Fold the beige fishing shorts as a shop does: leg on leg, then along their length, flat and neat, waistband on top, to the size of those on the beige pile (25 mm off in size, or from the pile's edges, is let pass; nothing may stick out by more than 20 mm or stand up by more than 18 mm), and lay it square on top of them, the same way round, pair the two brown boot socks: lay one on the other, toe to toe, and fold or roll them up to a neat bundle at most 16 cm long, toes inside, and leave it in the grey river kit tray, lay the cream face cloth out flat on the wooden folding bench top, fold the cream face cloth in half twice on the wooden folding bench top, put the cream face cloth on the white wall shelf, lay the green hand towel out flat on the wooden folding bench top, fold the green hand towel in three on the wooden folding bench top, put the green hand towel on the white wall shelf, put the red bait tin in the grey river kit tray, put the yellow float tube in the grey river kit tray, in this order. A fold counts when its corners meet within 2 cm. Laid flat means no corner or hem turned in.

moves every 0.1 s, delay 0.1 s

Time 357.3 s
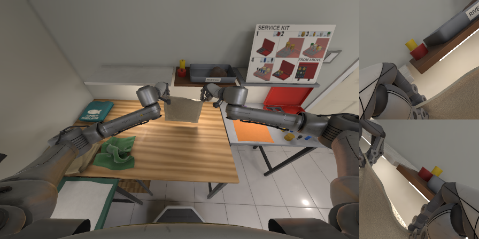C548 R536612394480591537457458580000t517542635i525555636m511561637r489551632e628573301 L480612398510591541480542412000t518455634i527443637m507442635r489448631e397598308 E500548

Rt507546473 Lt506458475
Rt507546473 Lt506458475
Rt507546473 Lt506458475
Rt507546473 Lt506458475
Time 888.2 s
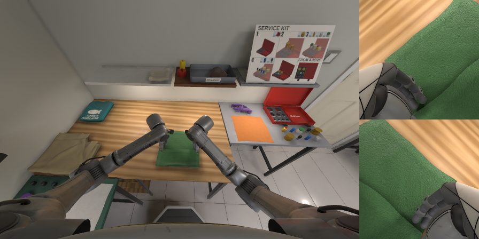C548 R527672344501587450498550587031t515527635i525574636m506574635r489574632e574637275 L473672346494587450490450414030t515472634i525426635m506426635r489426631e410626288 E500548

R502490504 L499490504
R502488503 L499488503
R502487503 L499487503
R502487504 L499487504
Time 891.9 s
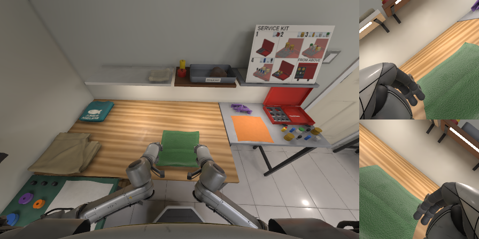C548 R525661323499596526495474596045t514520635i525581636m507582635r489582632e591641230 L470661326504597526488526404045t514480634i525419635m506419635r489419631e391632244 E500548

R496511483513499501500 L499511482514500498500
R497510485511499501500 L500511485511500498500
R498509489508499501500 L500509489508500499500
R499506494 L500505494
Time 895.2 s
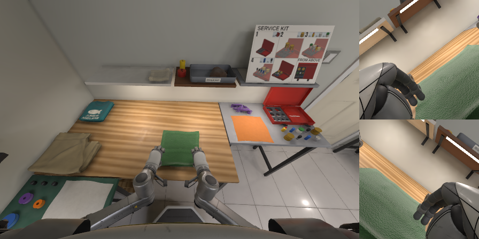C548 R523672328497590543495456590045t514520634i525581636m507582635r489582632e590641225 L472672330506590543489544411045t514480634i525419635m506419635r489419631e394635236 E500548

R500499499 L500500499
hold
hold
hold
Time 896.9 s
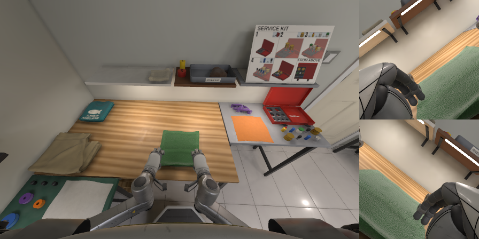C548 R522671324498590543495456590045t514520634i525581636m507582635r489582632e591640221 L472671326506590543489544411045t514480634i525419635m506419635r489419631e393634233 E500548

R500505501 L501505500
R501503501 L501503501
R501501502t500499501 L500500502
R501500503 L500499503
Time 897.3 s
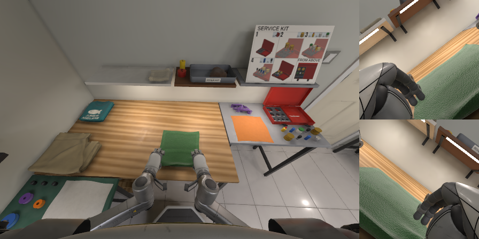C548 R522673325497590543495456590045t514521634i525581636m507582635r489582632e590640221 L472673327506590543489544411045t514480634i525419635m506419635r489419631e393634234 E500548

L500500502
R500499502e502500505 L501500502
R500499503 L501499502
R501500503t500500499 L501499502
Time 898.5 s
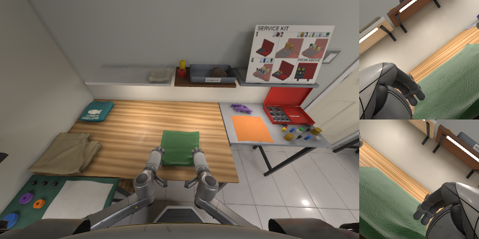C548 R523673328497590543495457590046t514520634i525581636m507582635r489582632e591641225 L472673330506590543489544411045t514480634i525419635m506419635r489419631e394635236 E500548

R500492500 L500493500
R500492500 L500493499
R500492499 L500493499
R501492500 L501493500
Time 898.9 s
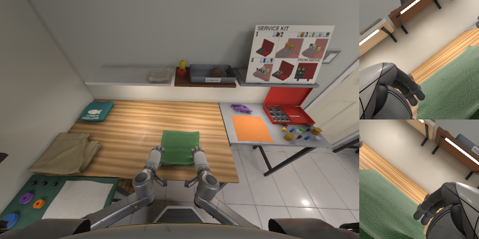C548 R523670328497590543495456590046t514520634i525581636m507582635r489582632e591641225 L472671330506590543489544411045t514480634i525419635m506419635r489419631e394634236 E500548

R501493503499500500500 L501494504499500501500
R501494507498500500500 L501495507497500501500
R500496508497500500500 L501495509497500500500e499499516
R501496508496500500500 L501495509497500500500
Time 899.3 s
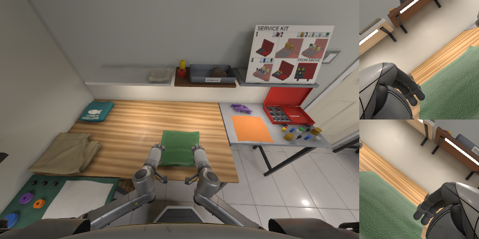C548 R523668330497591542495458591046t514520634i525581636m507582635r489582632e591641227 L472669332505591541488541410045t514480634i525419635m506419635r489419631e394635239 E500548

R501496508496500499500 L501495508497500501500
R501495508497500499500 L501495508497500501500
R500495507497500500500 L501495508496500501500
R500495507497500500500 L501495508496500500500
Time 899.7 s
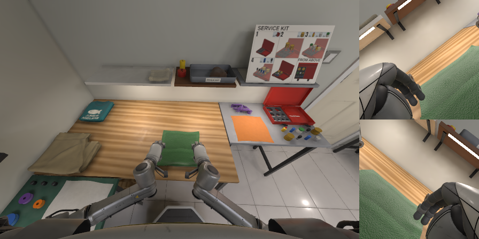C548 R523666333498593537494463593046t514520634i525581636m507582635r489582632e590641232 L473667336505593537488537408045t514480634i525419635m506419635r489419631e394634244 E500548

L501497505498500500500
hold
hold
hold
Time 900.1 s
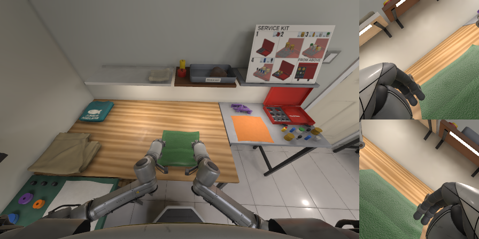C548 R523666335498594534494466594046t514520634i525581636m507582635r489582632e589642235 L473666337505594534488534407045t514480634i525419635m506419635r489419631e394634248 E500548

R500502499e502499501 L500502498501500500500
R500506498502500500500e503499498 L500505497502500500500
R501509498504500500500 L500508496504500500500
R501511497505500501500 L499510496505500499500
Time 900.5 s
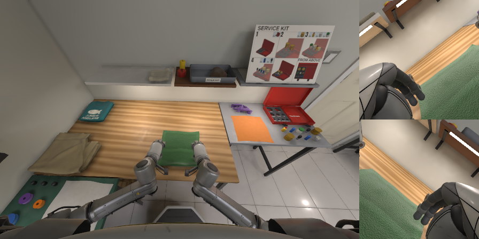C548 R523668334498593537495463593046t514520634i525581636m507582635r489582632e590641233 L473668337504593537488537408045t514480634i525419635m506419635r489419631e395634245 E500548

R501511497505500501500 L500510496505500499500
R500510497504500500500 L500509497504500499500
R500508498 L500508498
R500507499501500500500 L500506499501500500500
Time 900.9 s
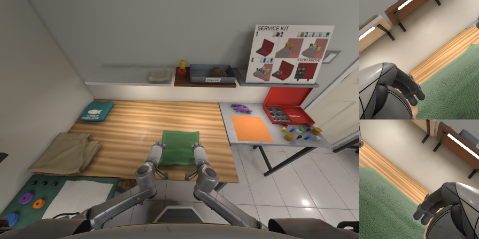C548 R523672334498591542495458591046t514520634i525581636m507582635r489582632e590641231 L473672336506591541488542410045t514480634i525419635m506419635r489419631e395635242 E500548

R500506499 L500505499
R500505499 L500505499
Rt500500501 L500503499
R500501499
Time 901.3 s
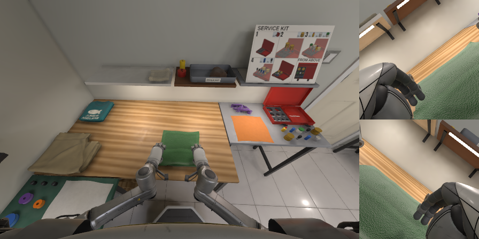C548 R523674334498591542495458590045t514521633i525581636m507582635r489582632e589642229 L473674336505591542488542410044t514479634i525419635m506419635r489419631e396636241 E500548

L500501500
R500501500
hold
Rt500498500
Rt500497500 L500500499
R500501498 L500500497
R500501495 L500500495t500502500
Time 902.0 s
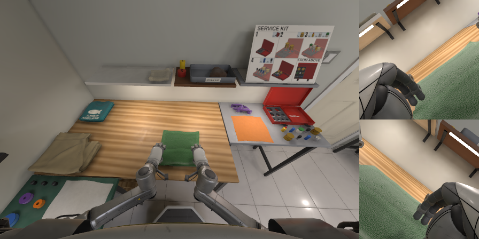C548 R523674334498591542495458591044t514522634i525581636m507582635r489582632e589642230 L473674336506591542488542410044t514479634i525419635m506419635r489419631e396636241 E500548

R500501492501500500500t499496501 L500500492501500500500e497498496
R500500490t499495501 L499500490e496498494
R500500488501500500500t499494501 L499500489501500500500t499504500e497499492
R500501488502500501500 L500500489502500500500
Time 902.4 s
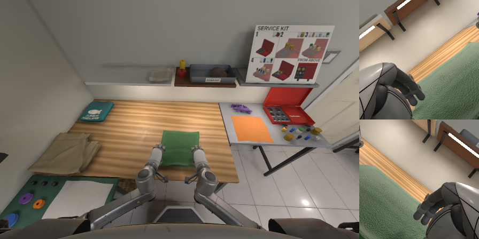C548 R523674331498590543495457590042t514523634i525581636m507582635r489582632e589641227 L472675333505590542488543410042t514478634i525419635m506419635r489419631e395635239 E500548

R499501488t499494500 L500500489t499505500
R500501488501500500500t499493500 L500500489
R500501489e502498493 L499500489501500499500
R500501489501500500500t499493500e503498493 L499500489
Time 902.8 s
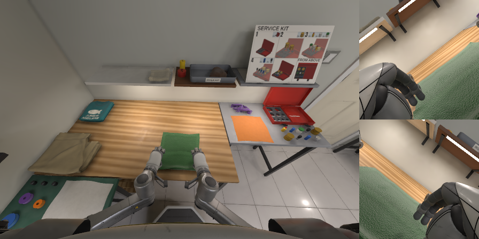C548 R523674327497590544495456589043t514522634i525581636m507582635r489582632e590641222 L472674329505590544488544411043t514479634i525419635m506419635r489419631e395635235 E500548

R500501489501500500500e502498491 L500500489501500500500t499504501
R500501488501500500500t499493501e501498490 L500500489
R500501488501500500500e501498491 L500500489501500500500
R500500489501500500500t499493501 L499500489
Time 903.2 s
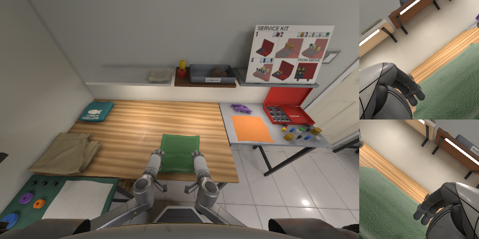C548 R523674323497589545495454589044t514521634i525581636m507582635r489582632e590640219 L472674325506589545488546412044t514479634i525419635m506419635r489419631e394634231 E500548

R500501489501500500500t499492501 L499500489501500500500
R500501488 L500500489502500500500t499505501
R500501488501500500500 L500500489
R500501488502500500500 L500500489501500499500t499505500
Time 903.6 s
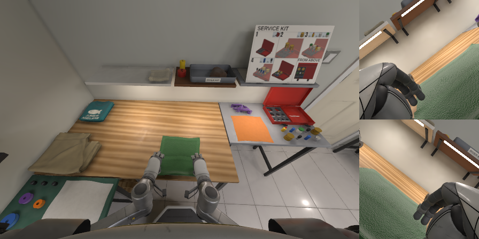C548 R522674319497588547495453588045t514521634i525581636m507582635r489582632e591639215 L472674321506588547488547413044t514479634i525419635m506419635r489419631e393634227 E500548

R500502488t499493500 L499501489501500499500
R500502489 L499501489
R500501489501500500500 L499501489501500500500
R500501489 L500500489e496497494
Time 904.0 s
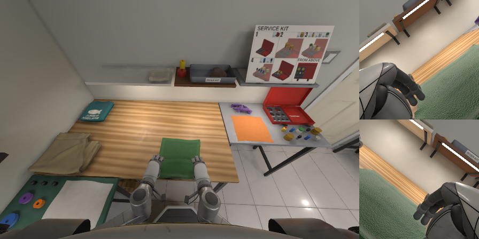C548 R522674315497588548495452587045t514521634i525581636m507582635r489582632e591638211 L471674317506588548489548413044t514479634i525419635m506419635r489419631e393633223 E500548

R500501489501500500500 L500500489501500500500
R500502489t499493500 L500500490
R500502488501500500500 L499501490501500500500
R500501488e504497494 L499501489502500500500
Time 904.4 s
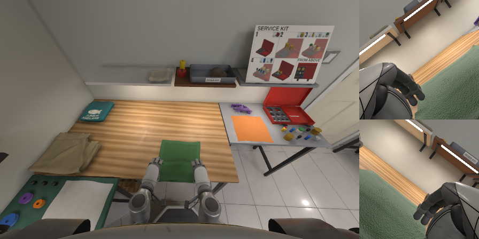C548 R522674310497587549495451587045t514520634i525581636m507582635r489582632e592637208 L471674313506587549489549414045t514480634i525419635m506419635r489419631e392632220 E500548

R500501489501500500500 L500501489
R500501489501500500500 L500500489
R500501491501500501500 L500500491
R500501493 L499501494501500500500
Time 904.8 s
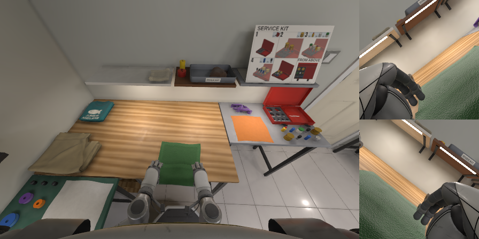C548 R522674306497586551495449586046t514520634i525581636m507582635r489582632e593635205 L471674309506586550489551415044t514480634i525419635m506419635r489419631e391631217 E500548

R501501497501500500500 L500501497
R501501499
Rt500500501
Rt500501501
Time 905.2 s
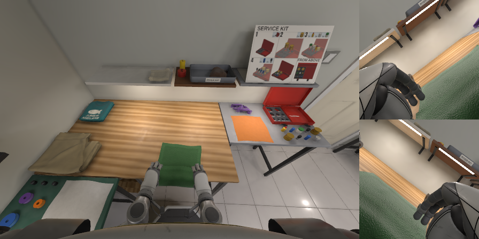C548 R522674304497586552495448585051t513515634i525581636m507582635r489582632e593635204 L471674307506586551489552415045t513481634i525419635m506419635r489419631e391630216 E500548

Rt500502501
Rt500503500 Lt499503501
R500499501t500499500i500504500m500504500r500504500 L500499500t499506500i500497500m500496500r500496500
R500496501t499494499i500508500m500507500r500508500 L500497500t498511500i500493500m500493500r500493500
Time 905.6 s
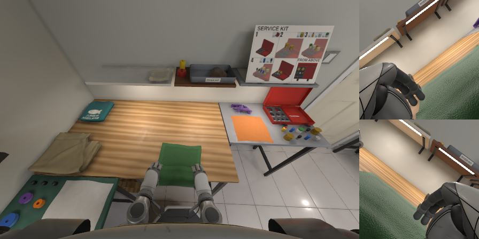C548 R522674304497586551495449586049t513516635i525581636m507582635r489582632e593635204 L471674307506586551489551415046t513481634i525419635m506419635r489418631e391630216 E500548

R500493500501500500500t498490499i500510500m500510500r500511500 L500493499501500499500t498515499i500490500m500490500r500490500
R501489498503500500500t499490499 L500489497503500499500t498515499i500492500m500492500r500492500
R501488494506501500500t499496500i500504500 L500488495506500499500t499508499
R501492490508501501500t500501500 L500492492508500499500t500498500
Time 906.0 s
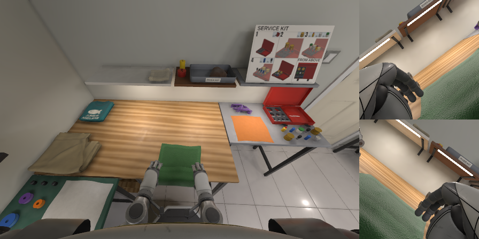C548 R522671304497585553495447585068t512507634i525591636m507591635r489592632e594634202 L471671307507585553489553416069t511495634i525409635m506409635r489409631e390630214 E500548

R500497487509500501500m500501500 L501497488509500499500t501494501
R499500485509500500500t500502500 L501500485509500499500
R499501484509500500500 L500501484509499499500
R499501482509500501500t500501500 L499501483509499499500
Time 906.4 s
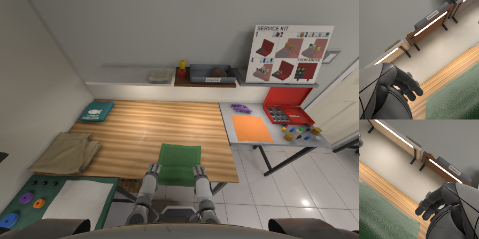C548 R522669300497578563496437578069t512508634i525593636m507593635r489593632e596632200 L471669303508578563490563423068t512492634i525408635m506408635r489407631e389628211 E500548

R499502481509500501500 L499502483509500499500
R499502482509500501500 L499502484509500499500
R499502485509500500500 L500502485509500499500
R500502489509501500500 L500502488509499499500
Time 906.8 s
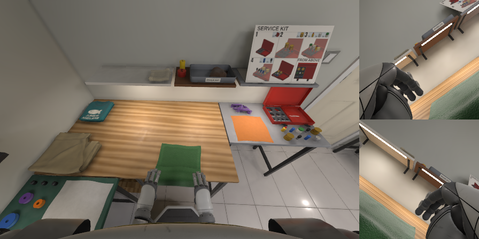C548 R521669292496568573497427568068t512509634i525593636m507593635r489593632e599631199 L470669296508568573492573432067t512491634i525408635m506408635r489407631e388627209 E500548

R500503491509501500500 L500503491508499499500
R500505493508501501500 L500505493508500499500
R500508494507500501500 L500507494507500499500
R500511494507500500500 L500511494507500499500
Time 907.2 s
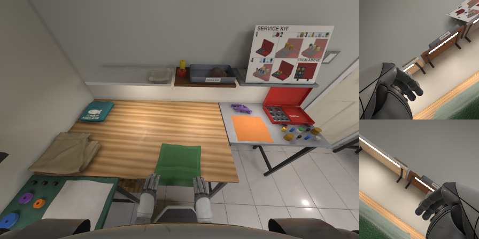C548 R521670288497558582498418558068t512509634i525593636m507593635r489593632e598632201 L470670292509558581494582442067t512491634i525408635m506408635r489407631e389628209 E500548

R500513495507500500500 L500513494507499499500
R500516495507501500500 L500515495507499500500
R501518496507501500500 L500518496507500500500
R501520497506500500500 L500520497507500499500
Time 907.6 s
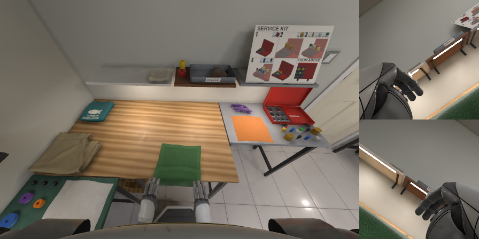C548 R521675286497548587499412548068t512509634i525593636m507593635r489593632e596634204 L470675289509549587495587452067t512491634i525408635m506408635r489407631e392630211 E500548

R500519498506500500500 L500519498506500499500
R501515499505501500500 L501515499504499500500
R500510500503501500500 L501510500503499500500
R501505500 L500505500
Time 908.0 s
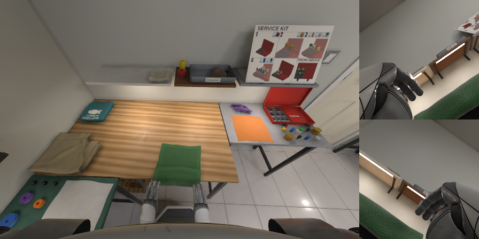C548 R521682285498540592499408540068t512509634i525593636m507593635r489593632e591637208 L470682289509540591496592460067t512491634i525408635m506408635r489407631e398634214 E500548

hold
R500500500
hold
hold
hold
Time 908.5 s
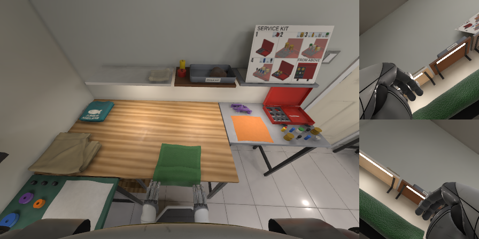C548 R521683285498539592499408539068t512509634i525593636m507593635r489593632e590638209 L470683289509539592496592461067t512491634i525408635m506408635r489407631e399635215 E500548

L500501500
R501500501
hold
R500500500
hold
R500500500 L500500501
R500502504 L500501505
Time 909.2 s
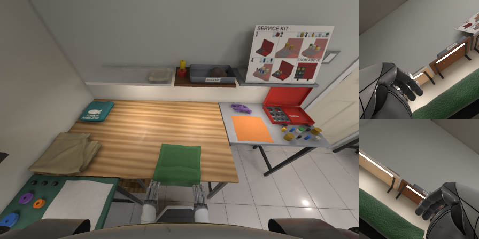C548 R521683285498539592499408539068t512509634i525593636m507593635r489593632e590638209 L470683289509539592496592461067t512491634i525408635m506408635r489407631e399635215 E500548

R499504510 L500502510
R498505513 L499503512
R499505513 L499503513
R500503512 L500502513
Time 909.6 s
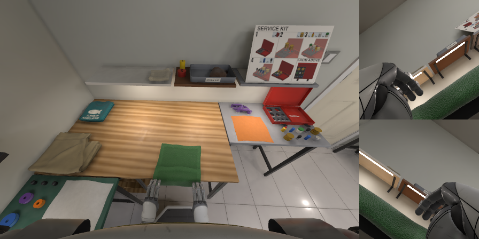C548 R521685289498539592499408539068t512509634i525593636m507593635r489593632e589639211 L470684292509539592496592461067t512491634i525408635m506408635r489407631e400636217 E500548

R500501512 L501500512
R501500512 L501499511
R501499512 L501499512
R501499512 L501499512
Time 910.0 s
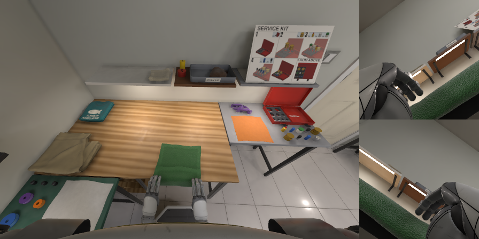C548 R521686294498539592499408539068t512509634i525593636m507593635r489593632e588640215 L470685297509539592496592461067t512491634i525408635m506408635r489407631e400636220 E500548

R501500512 L501499511
R501500512 L501499511
R501499511 L501499511
R501496507 L501497507
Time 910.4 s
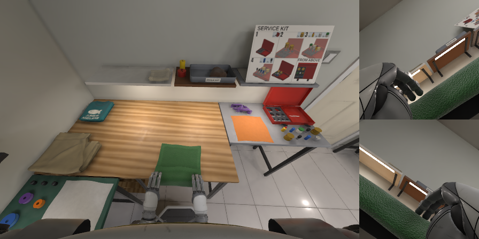C548 R521686299498539592499408539068t512509634i525593636m507593635r489593632e588640218 L470685302509539592496592461067t512491634i525408635m506408635r489407631e400637223 E500548

R501493501 L500495501
R501491498 L500493498
R500491497 L500492497
R500493497 L500493496
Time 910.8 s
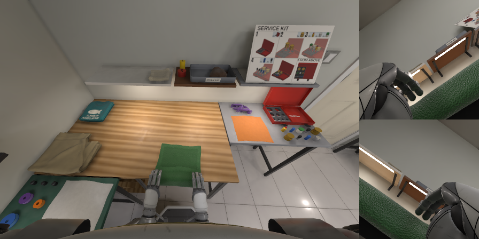C548 R522683301498539592499408539068t512509634i525593636m507593635r489593632e590640218 L470683304509539592496592461067t512491634i525408635m506408635r489407631e400637224 E500548

R500494496 L500495495
R500495495 L500496495
R500495495 L500495495
R500495496 L500495496
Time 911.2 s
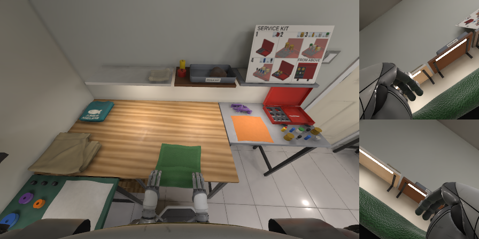C548 R522681299498539592499408539068t512509634i525593636m507593635r489593632e591639216 L470681302509539592496592461067t512491634i525408635m506408635r489407631e398636222 E500548

R500494497 L500494497
R500494497 L500494498
R500494497 L500494498
R500495498 L500494498499500500500
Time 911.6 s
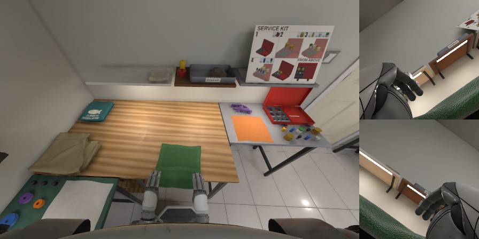C548 R521678298498539592499408539068t512509634i525593636m507593635r489593632e592638215 L470678301509539592496592461067t512491634i525408635m506408635r489407631e397635221 E500548

R500495498499500500500 L500494498498500500500
R500495498498500500500 L500495498498500500500
R500495498497500500500 L500495499498500500500
R499496499 L500497499
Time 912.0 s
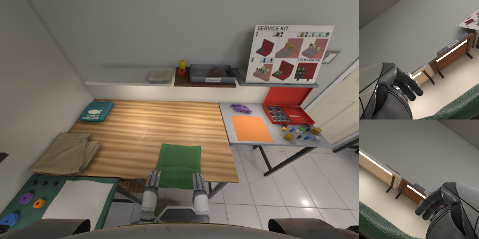C548 R521677297498541591499409541068t512509634i525593636m507593635r489593632e593638214 L470676300509541591496591459067t512491634i525408635m506408635r489407631e396634220 E500548

R500498499 L500498499
hold
hold
R500501499m500499500r500499500 L500501500t500501500i500501500m500501500r500501500
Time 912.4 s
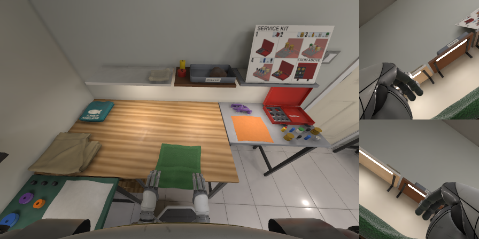C548 R521676297498542591499409542068t512509634i525593636m507593635r489593632e594637213 L470676300509542590496591458067t512491634i525408635m506408635r489407631e395634219 E500548

Rt501504500i500496500m500495500r500496500 L500502499t500498500i500505500m500505500r500505500
R500502499499500500500 L500502498499500500500t501497500
R500502498t501504500i500496500m500495500r500495500 L500502498i500505500m500505500r500505500
R500502498t501504500i500495500m500495500r500495500 L500502498t501497500i500505500m500505500r500505500
